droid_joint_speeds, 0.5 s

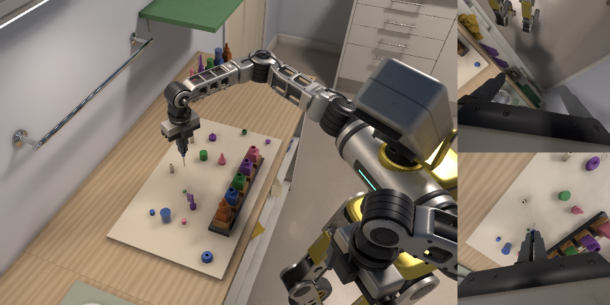R joints 105 70 -104 87 -85 90 89, 450 -436 969, 0 -1 -100, -96 -29 0, 5. L joints -13 136 45 106 -40 96 -137, 329 234 1204, 0 0 -100, 0 100 0, 110. Torso joints 396. Base. Camera 640 445 1837, -26 -66 -70, -94 35 1

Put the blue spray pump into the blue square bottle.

[0.15, 0.09, 0.10, 0.96, 0.12, 0.13, 0.90, 1.00, 0.00, 0.00, 0.00, 0.00, 0.00, 0.00, 0.00, 0.00, -0.001, 0.000, 0.000, 0.000]
